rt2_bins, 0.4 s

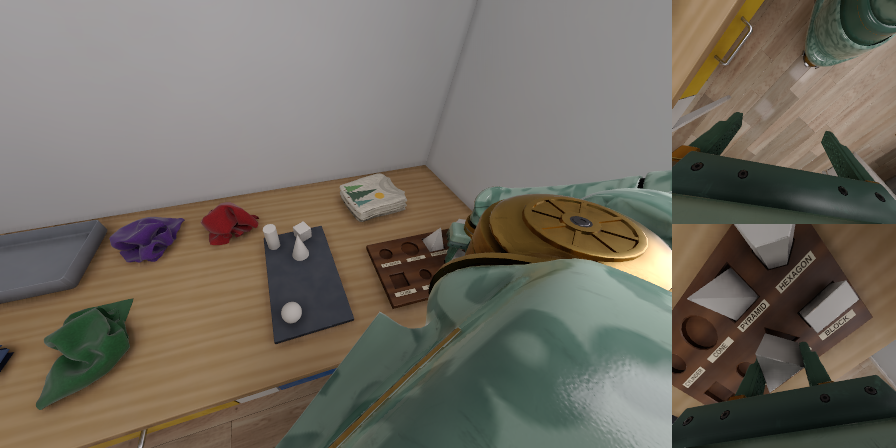R 109 -573 61, 0 0 -100, -90 -43 0, 43. L 296 379 194, -1 0 -100, -100 3 1, 110. Base. Head -49 46. Camera 117 -61 600, 46 -52 -72, -75 -66 0

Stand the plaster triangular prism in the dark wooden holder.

0 128 128 124 128 128 128 176 128 128 128 128 128 128 0 128 128 128 128 128
